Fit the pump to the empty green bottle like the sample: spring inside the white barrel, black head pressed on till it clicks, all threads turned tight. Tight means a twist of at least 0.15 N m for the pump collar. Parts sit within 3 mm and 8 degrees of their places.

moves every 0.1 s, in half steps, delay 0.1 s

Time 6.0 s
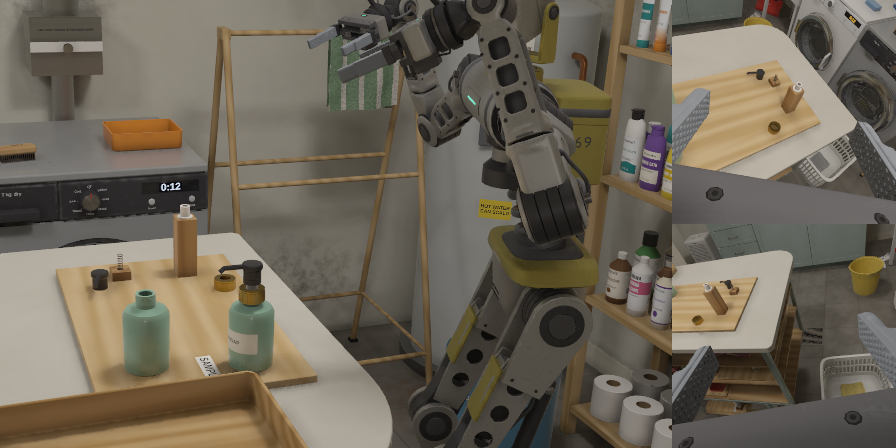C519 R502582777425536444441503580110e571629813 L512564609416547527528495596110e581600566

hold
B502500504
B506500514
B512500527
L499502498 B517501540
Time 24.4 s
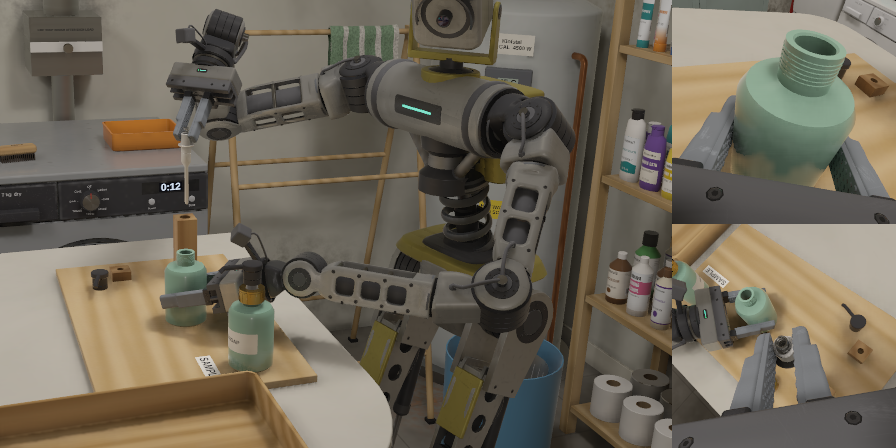C519 R448600637480571433404500529015e451610726 L446653604405526520520500598063e569638579

R514502439500492500500
R508500459500494500500
R504500477
R502500493498498501500
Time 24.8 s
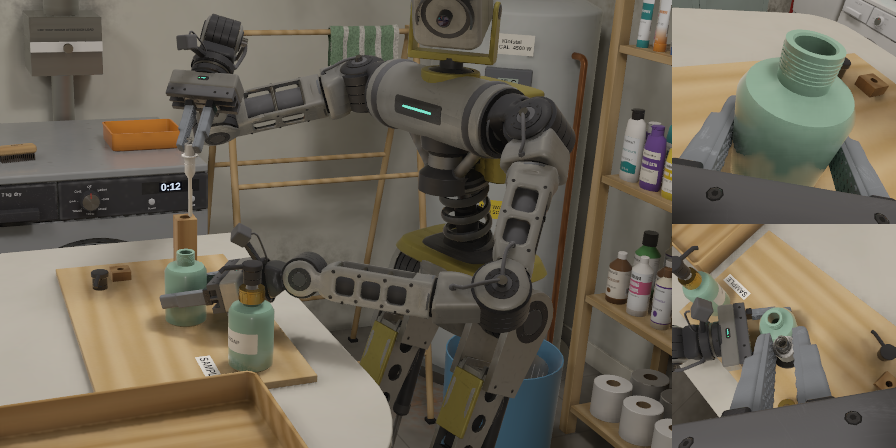C519 R451600623484571431402500522015e450609714 L446653604405526520520500598063e569638579

hold
hold
hold
R499500485
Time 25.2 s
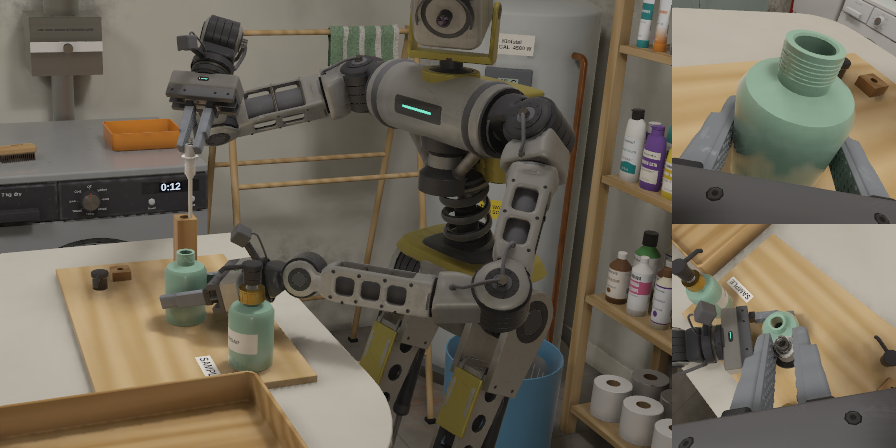C519 R451600622485570430402500521015e451609714 L446653604405526520520500598063e569638579

R501500468
R504500441
R504500422
R504504422
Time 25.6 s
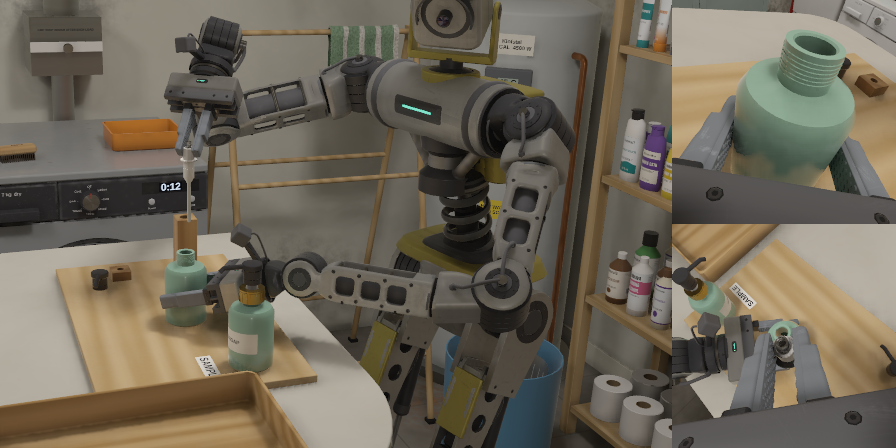C519 R452600615485570431402500521015e451608707 L446653604405526520520500598063e569638579

R505510437
R502518463
R500528487
R500534500
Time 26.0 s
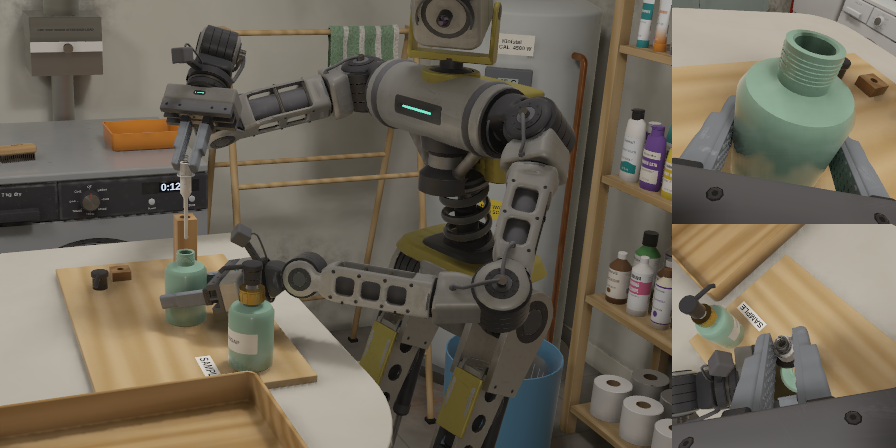C519 R452603601485570431402500521015e454606697 L446653604405526520520500598063e569638579

R501536502
R500552500
R498566501
R500562500
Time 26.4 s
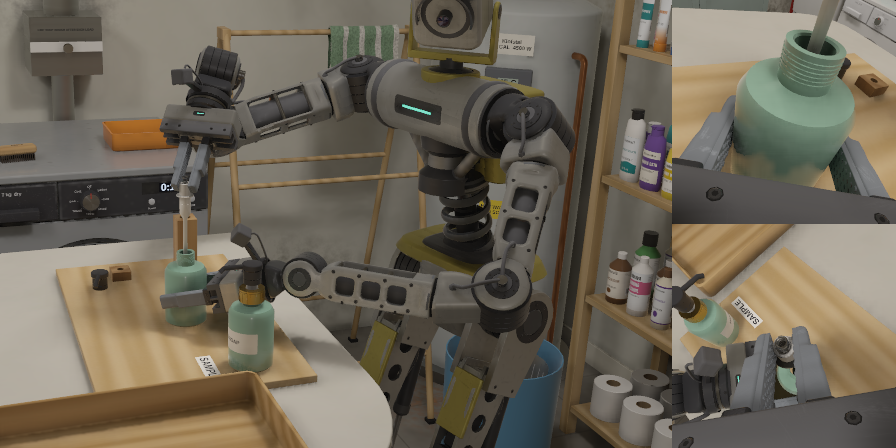C519 R452612601485570431402500521015e454612700 L446653604405526520520500598063e569638579

R500550500
R501542502
R501536502
R500532500
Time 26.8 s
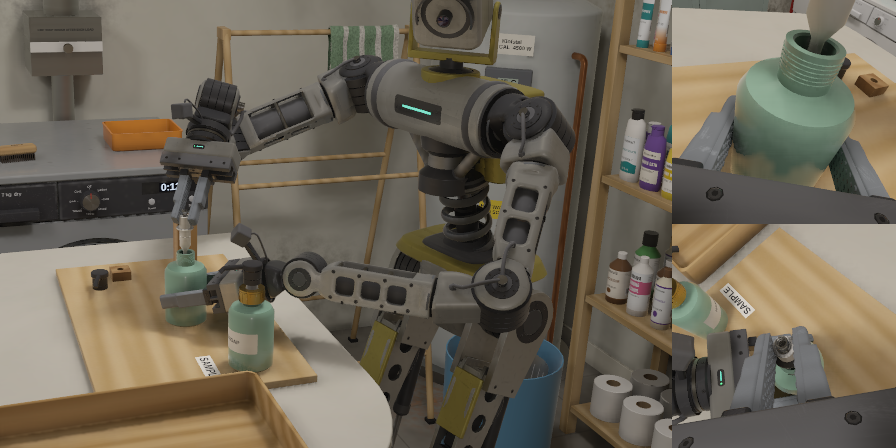C519 R452624601485570431402500521015e456618703 L446653604405526520520500598063e569638579

R500532500
R500528500
R500522500
R500510500
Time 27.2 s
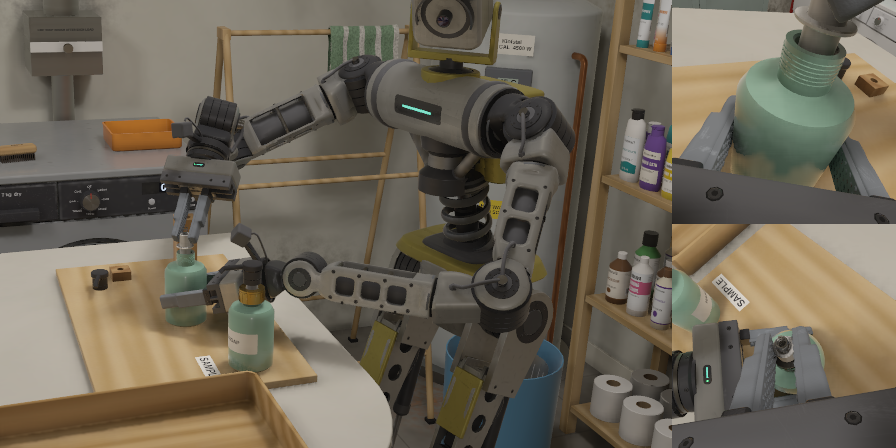C519 R452631601485570430402500521015e457622705 L446653604405526520520500598063e569638579

hold
R500500500
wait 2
R500500500500500500540
R500500500500500500540
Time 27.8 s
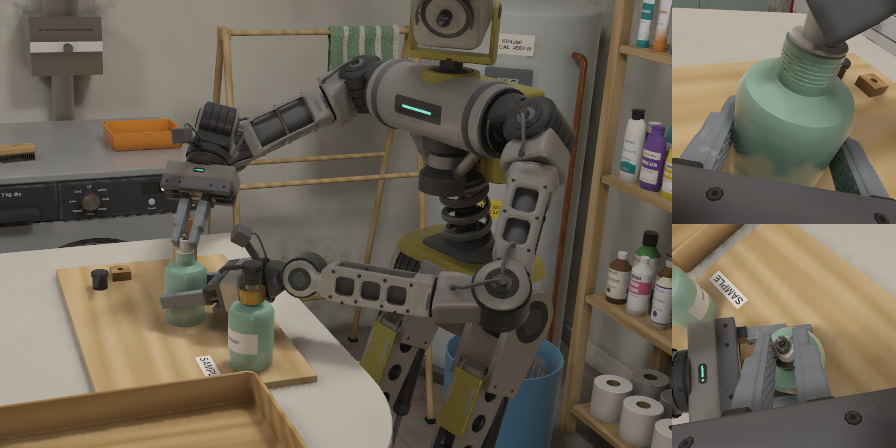C519 R452632601485570430402500521015e457622705 L446653604405526520520500598063e569638579

R500500500500500500534
hold
R500492500502502499500
R500478500502506499500
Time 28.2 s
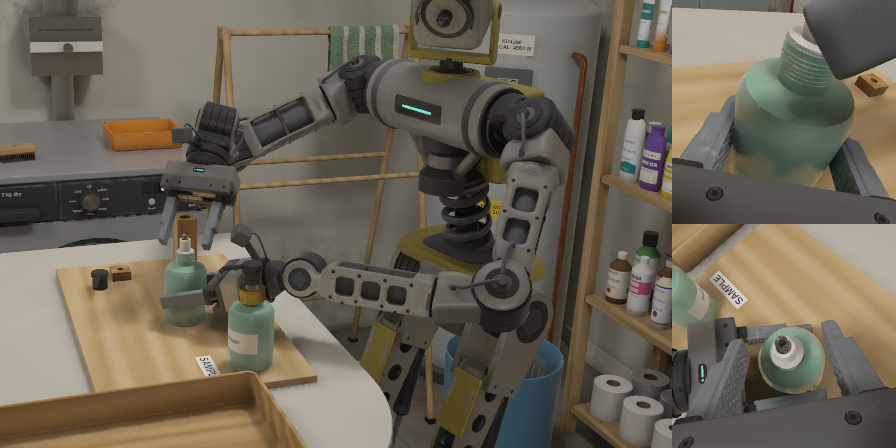C519 R452632601485570431402500521058e457622705 L446653604405526520520500598063e569638579

R501466504504514499500
R503462514506524498500
R510482535508528497500
R519516563509528497500e501516521
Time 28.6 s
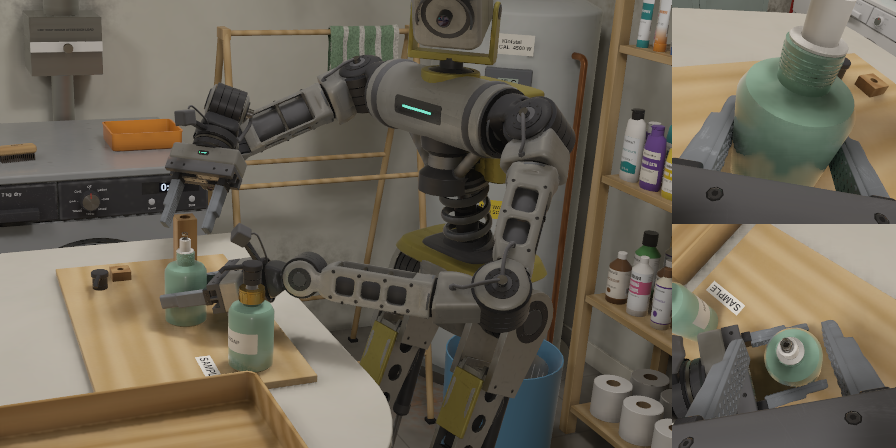C519 R453625603477573435406500534058e456619702 L446653604405526520520500598063e569638579

R526542582509526497500
R528550588508524497500
R527558586507526495500
R526564582509528495500
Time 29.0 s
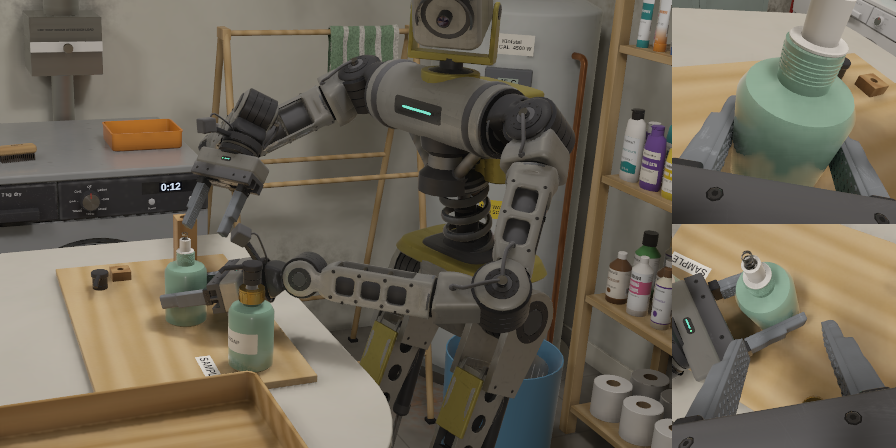C519 R458634621467577446415500552058e457624710 L446653604405526520520500598063e569638578

R522564566509526495500
R514558544507524495500e507512525
R506546523505520496500e500500513
R502532510503510497500
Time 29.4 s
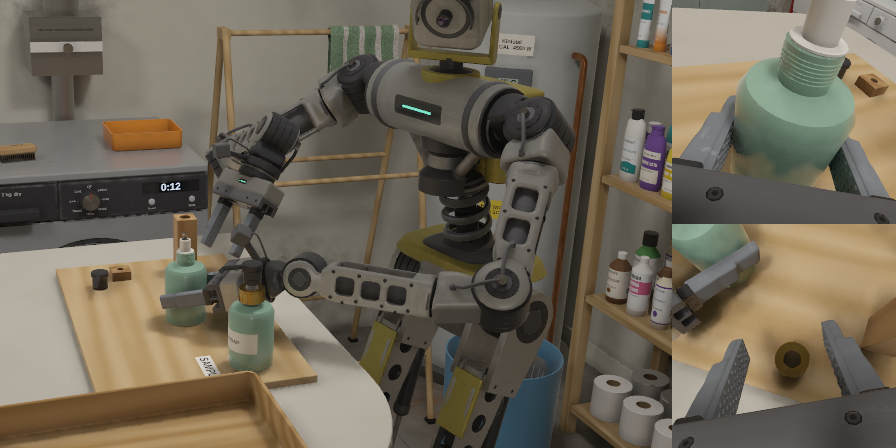C519 R462647634460581457426500568058e459629719 L446653604405526520520500598063e569638579

R501520502501504497500
hold
hold
hold
R502512499
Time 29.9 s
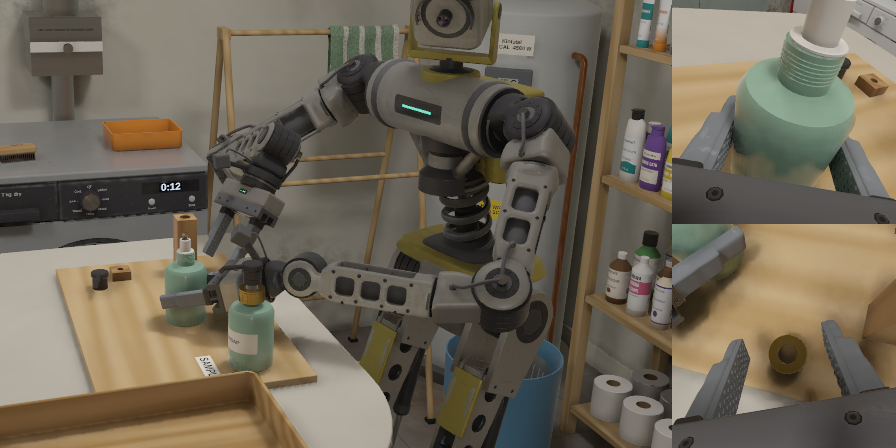C519 R463650634460582459429500570058e459630720 L446653604405526520520500598063e569638579

R504526499
R504536499
R502540499
R502534499
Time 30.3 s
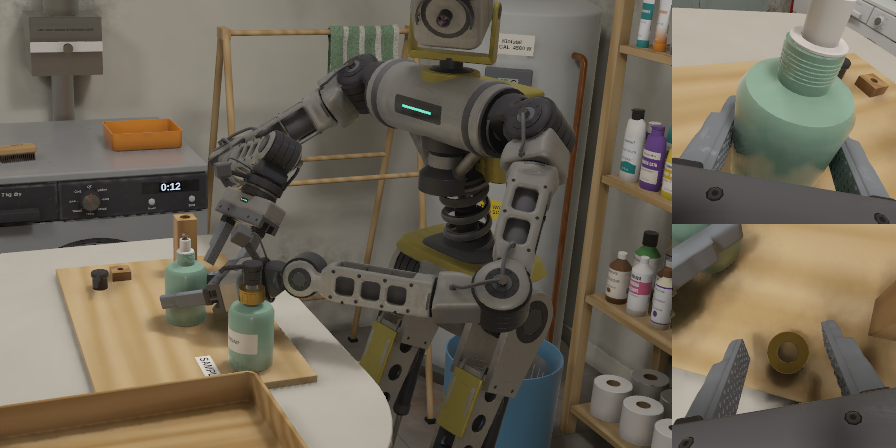C519 R463655634460582459429500570058e461632721 L446653604405526520520500598063e569638579

R501524502
R500512500
hold
hold
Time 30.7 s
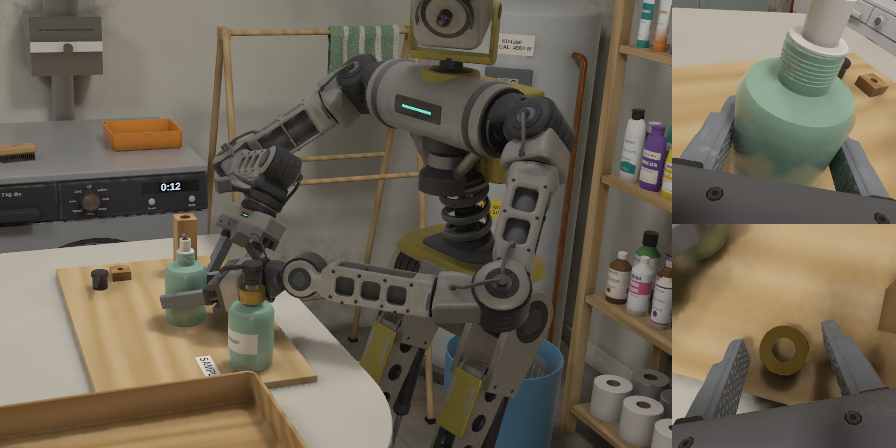C519 R463660634460582459429500570058e462634723 L446653604405526520520500598063e569638579

hold
R500500500500500500466
hold
hold
hold
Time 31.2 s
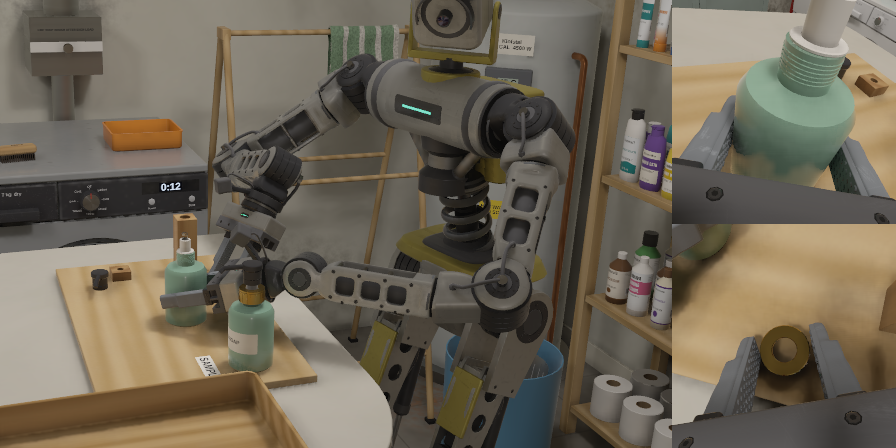C519 R463660634460582459429500570035e462634722 L446653604405526520520500598063e569638579

R500490500500498500500
R500474500500492500500
R497450491500486500500
R494426477500478500500
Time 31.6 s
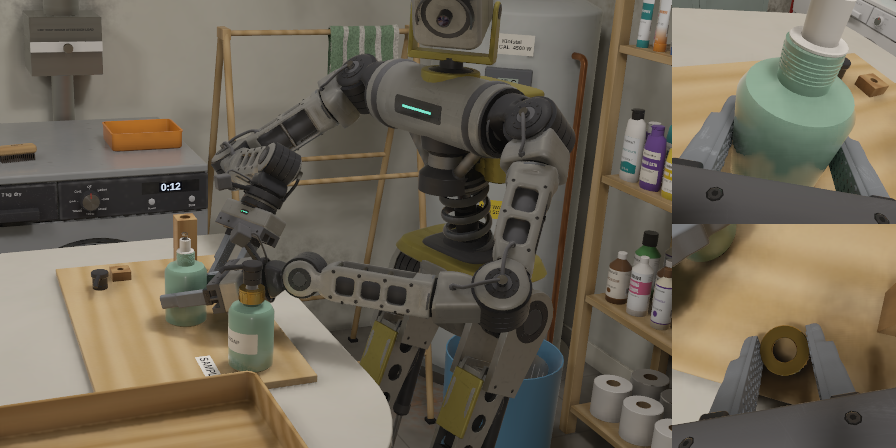C519 R463658634461582457427500568035e461633723 L446653604405526520520500598063e569638579

R488412462500474500500
R483412447500472500500
R478418434500474500500
R474426424500476500500
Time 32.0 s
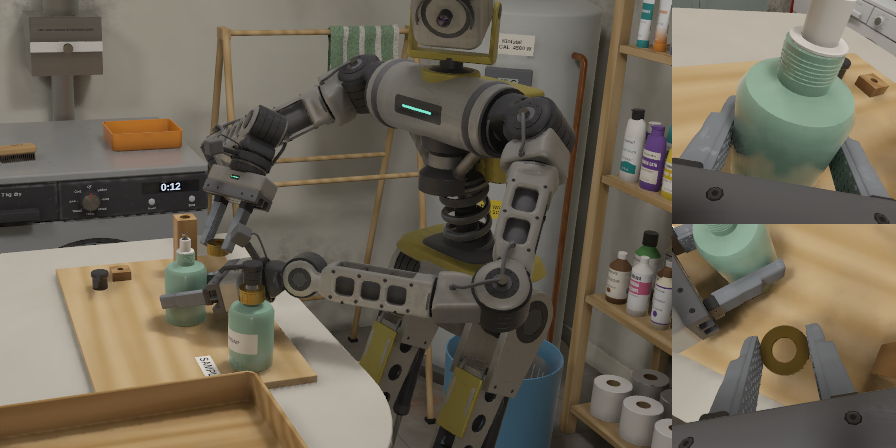C519 R461640626469582451415500553035e456624715 L446653604405526520520500598063e569638579

R473432420500476500500
R471434419498478501500
R474452429498478501500
R483484447498474501500
